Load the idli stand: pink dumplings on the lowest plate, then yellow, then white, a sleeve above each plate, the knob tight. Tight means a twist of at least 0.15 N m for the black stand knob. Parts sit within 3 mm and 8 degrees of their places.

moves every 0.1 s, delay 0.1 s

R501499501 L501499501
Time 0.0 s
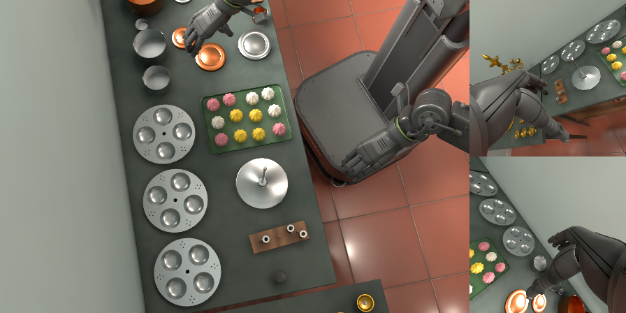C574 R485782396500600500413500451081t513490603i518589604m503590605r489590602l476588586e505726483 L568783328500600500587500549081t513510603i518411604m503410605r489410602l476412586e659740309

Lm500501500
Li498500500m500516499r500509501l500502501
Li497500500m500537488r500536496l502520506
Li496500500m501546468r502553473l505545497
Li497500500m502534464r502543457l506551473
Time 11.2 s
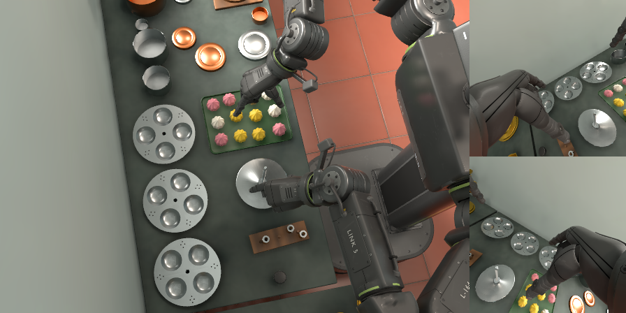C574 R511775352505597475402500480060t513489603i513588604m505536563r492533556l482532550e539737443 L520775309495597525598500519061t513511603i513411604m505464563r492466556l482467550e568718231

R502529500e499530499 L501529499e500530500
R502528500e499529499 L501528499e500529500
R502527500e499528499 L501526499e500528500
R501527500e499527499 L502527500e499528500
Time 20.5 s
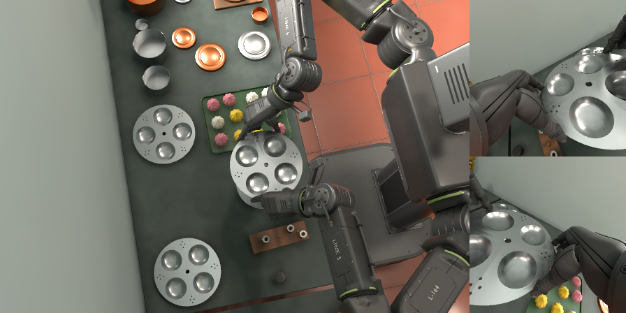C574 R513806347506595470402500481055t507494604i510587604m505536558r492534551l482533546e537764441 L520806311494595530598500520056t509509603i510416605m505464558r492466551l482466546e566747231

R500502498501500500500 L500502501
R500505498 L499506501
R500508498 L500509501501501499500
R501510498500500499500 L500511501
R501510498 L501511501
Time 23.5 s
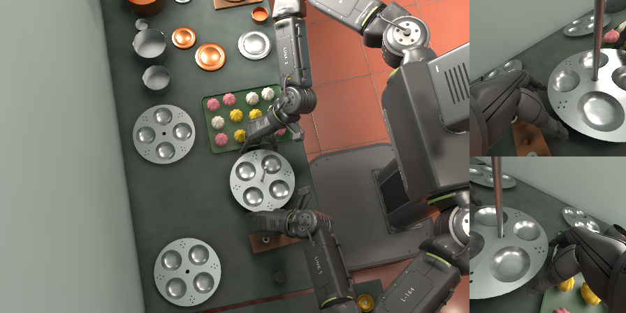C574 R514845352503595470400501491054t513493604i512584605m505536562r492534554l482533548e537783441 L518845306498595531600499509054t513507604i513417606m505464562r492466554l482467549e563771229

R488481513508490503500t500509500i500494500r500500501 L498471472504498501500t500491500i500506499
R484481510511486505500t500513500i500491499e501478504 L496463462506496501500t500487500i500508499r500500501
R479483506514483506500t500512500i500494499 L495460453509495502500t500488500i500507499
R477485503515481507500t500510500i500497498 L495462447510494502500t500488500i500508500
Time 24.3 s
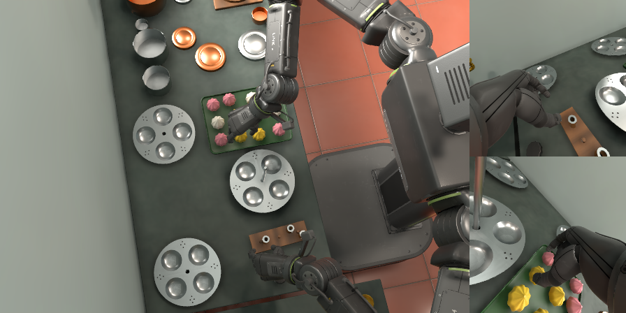C574 R501835357497600498410497456028t512512604i513568605m505536562r492534555l482532550e536771441 L516824278492589545598500518021t513484605i513437606m505464562r492466556l482467550e594764212

R475490502515481507500t500501500i500498500m500501500r499500500l500501500 L499486477t500499500i500503500m500499500r499500500l501500500
R475493503515481507500m500501500r499500500 Lt500498500i500505500
R478503504512485506500t500499500m500500501r500500501l500500501 Lt500497500i500505500m500500499r500500499l500500499
R483512503508489505500 Lt500499500i500502500m500500501r501500500l500500501
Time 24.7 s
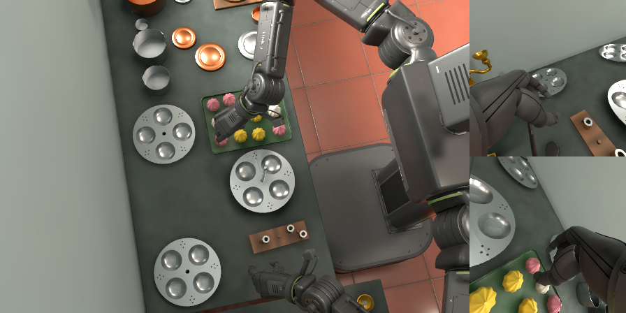C574 R493834358489599512421499439027t513512604i513566605m505537562r491534556l482533550e533767437 L515821272491588547598500519017t513482604i513441605m505463562r491466555l482467549e600765211

R489513502505494503500 Li500499500l500500501
L501499501m500500501r500500501
hold
hold
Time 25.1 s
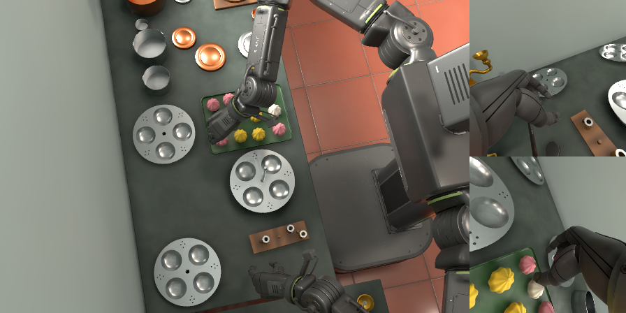C574 R489837359486598516424500434027t512512604i513566605m505537563r492534556l482533550e532768436 L515821272491588546598500519017t513481604i513440605m505463562r492466555l482467550e600765211

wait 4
R501499501
R502499501
hold
hold
hold
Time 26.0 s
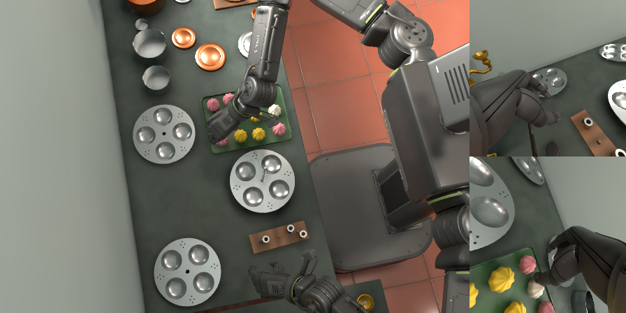C574 R490837359486598516424500435027t512512604i513566605m505537563r492534556l482533550e532768436 L515821273491588546598500519017t513481604i513440605m505463562r492466555l482467550e600765211

R500505501
R500511501e498503498
R500518501e496506495
R501523501
R501523500499500499500
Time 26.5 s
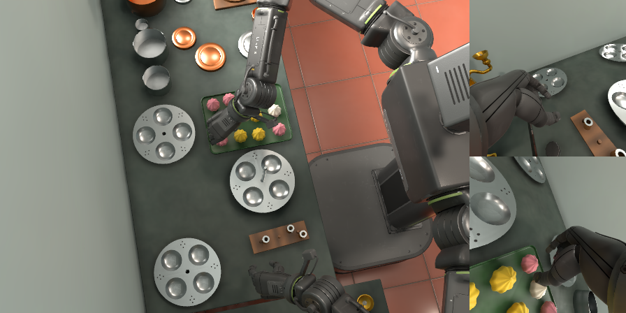C574 R489841359486598516424500435027t512512604i513566605m505537563r492534556l482533550e531770435 L515821273491588546598500519017t513481604i513440605m505463562r492466555l482467550e600765211

R501520501
R501514500
hold
hold
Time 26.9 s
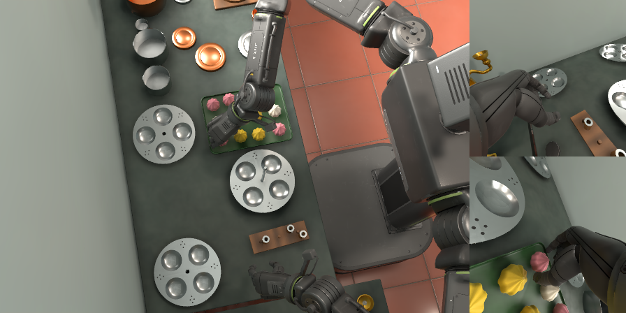C574 R490847359487598515424500434027t512512604i513566605m505537563r492534556l482533550e531773434 L515821273491588546598500519017t513481604i513440605m505463562r492466555l482467550e600765211

Rt500503500i500497500
R501499501t500505500i500495500
Rt500505500i500495500
Rt500505500i500495500
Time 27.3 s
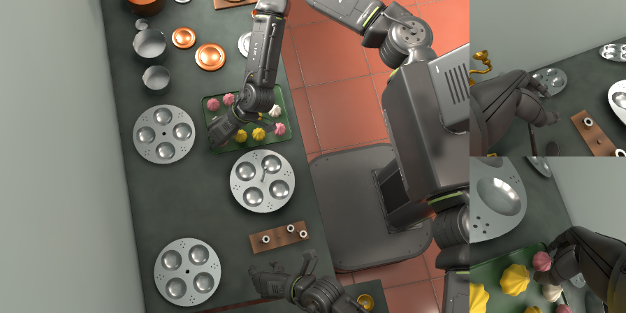C574 R490847359487598515424500434023t513514604i513564605m505537563r492534556l482533550e531773434 L515821273491588546598500519017t513481604i513440605m505463562r492466555l482467550e600765211

Rt500504500i500495500
Rt500501500i500497500
Rt500504499i500495499m500500499r500500499l500500499
Rm500500497r500500498l500500498
R501498500t501506499i501494499r500500497
R502489497m500500497l501500498
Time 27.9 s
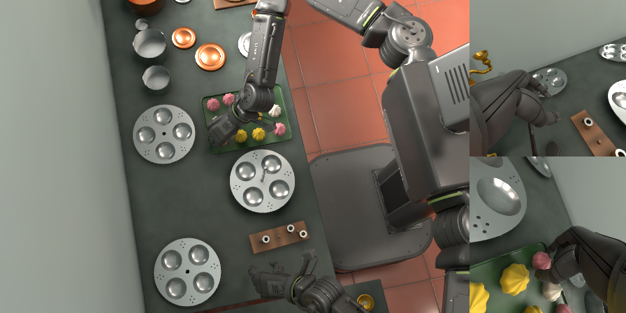C574 R490847359487598515424500435018t512518604i512559605m505537561r492534555l482533549e531773435 L515821273491588546598500519017t513481604i513440605m505463562r492466555l482467550e600765211

R503479491500503501500m500500497r500500498l501501498
R505471480500509501500t500505499r500501498
R509467468500516500500e481487470
R512469460500521500500e475487456
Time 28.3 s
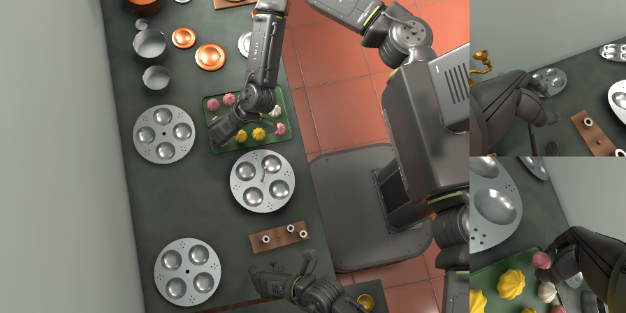C574 R490841355487598516421500439017t513518604i513559605m505537558r492534552l482534547e528770431 L515821273491588546598500519017t513481604i513440605m505463562r492466555l482467550e600765211

R516472454500523500500e473484445
R519477452500524500500e474477433
R522481452500524500500e478472428
R525485453501524500500e485464420
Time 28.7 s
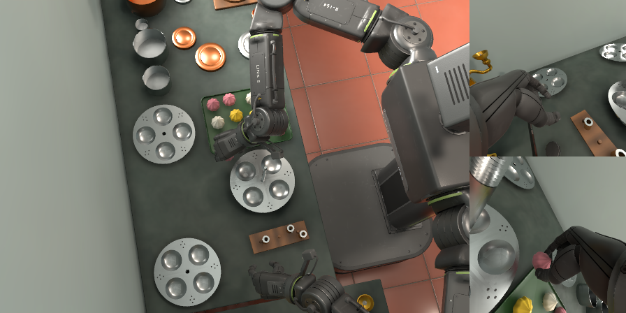C574 R495832341492598518408500460016t513519604i513558605m505537557r492534552l482534547e520764412 L515821272491588546598500519017t513481604i513440605m505463562r492466555l482467550e600765211

R527490453501524500500e494457414
R530497455500524501500e504458409
R532505458500523501500e511465412
R528515468500517501500e513479428
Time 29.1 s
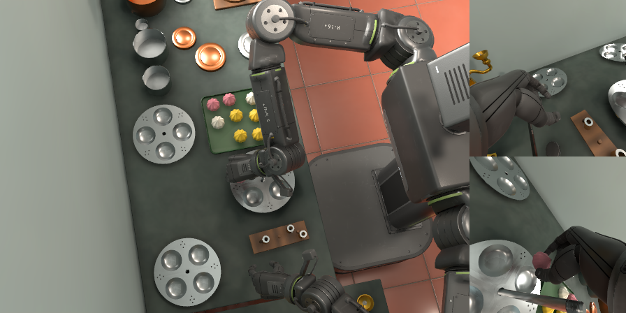C574 R504830325497598520401500486016t513519604i513558605m505537557r492534552l482534547e519751384 L515821272491588546598500519017t513481604i513440605m505463562r492466555l482467550e600765211

R520520479e512490447
R511517490500504500500e508497469
R505510497
hold
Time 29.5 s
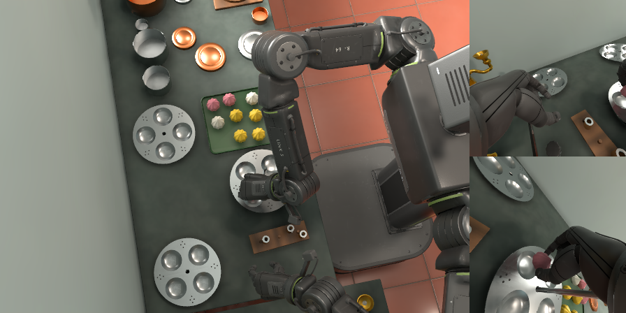C574 R510835318499598521400500498016t513519604i513558605m505537557r492534552l482534547e522748371 L515821272491588547598500519017t513481604i513440605m505463562r492466555l482467550e600765211

hold
hold
R501502501500500501500e501499496
R502505501499500502500e503499491
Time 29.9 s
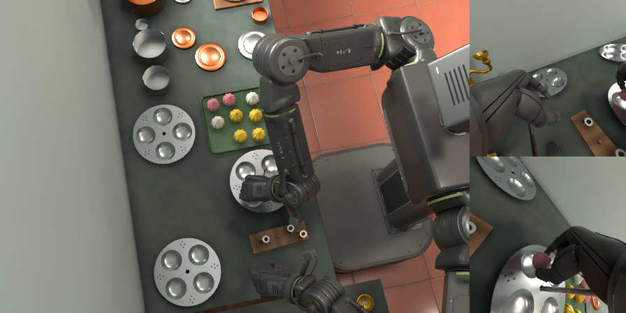C574 R510836318499598521400500498016t513519604i513558605m505537557r492534552l482534547e522748370 L515821272491588547598500519017t513481604i513440605m505463562r492466555l482467550e600765211

R502509501
R501512501
R499511502500500501500
R497508504
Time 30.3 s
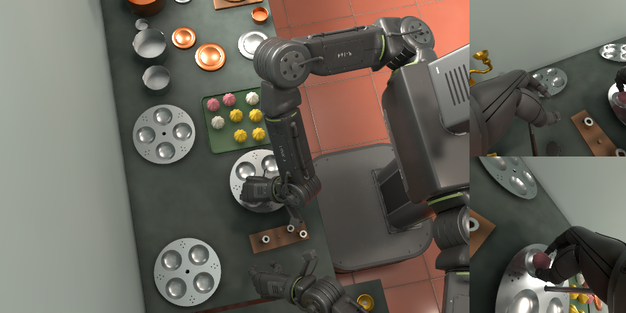C574 R510840318498598520400498498016t513519604i513558605m505537557r492534552l482534547e523749368 L515821272491588547598500519017t513481604i513440605m505463562r492466555l482467550e600765211

R496504505
R496501505
hold
R498499502
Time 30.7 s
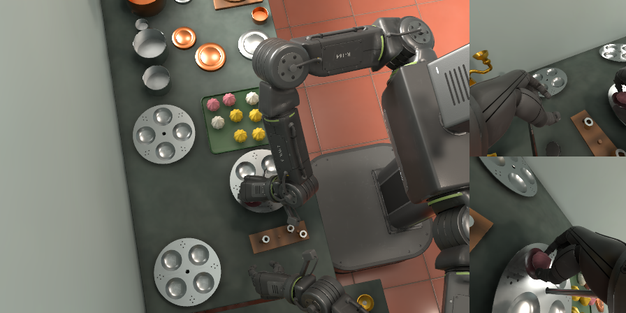C574 R509841319497598521400498498016t513519604i513558605m505537557r492534552l482534547e522750368 L515821272491588547598500519017t513481604i513440605m505463562r492466555l482467550e600765211

hold
hold
hold
hold
R503500500
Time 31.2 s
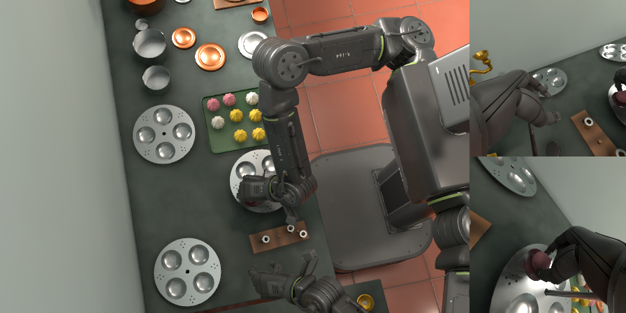C574 R508841319497598521400498498016t513519604i513558605m505537557r492534552l482534547e522750369 L515821272491588547598500519017t513481604i513440605m505463562r492466555l482467550e600765211

R504500499
R506500498t502504500i500496499r500500499l500500499
R506500498
hold
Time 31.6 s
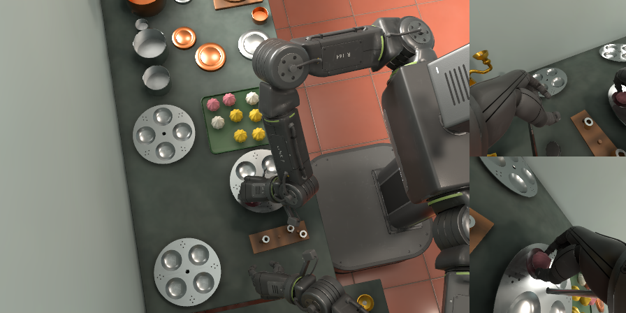C574 R510841319497598521400498498016t514519604i513558605m505537557r492534551l482534546e522750368 L515821272491588547598500519017t513481604i513440605m505463562r492466555l482467550e600765211

Rt500503500i500497500
Rt499501500i500499500
Rt499499500i500501500
Ri500501500
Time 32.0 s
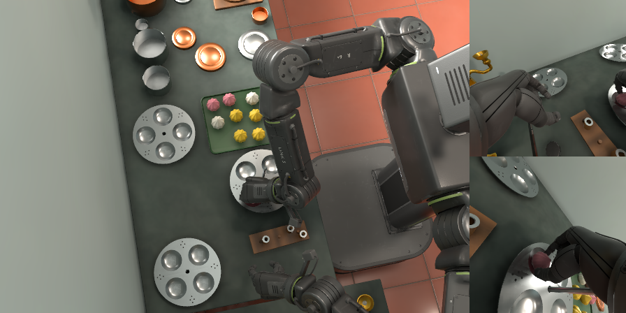C574 R510841318497598521400498498017t514518605i513559605m505537557r492534551l482534546e523750367 L515821272491588547598500519017t513481604i513440605m505463562r492466555l482467550e600765211

Rt500498500i500502500
Rt500497500i500502500
Ri500502500
hold
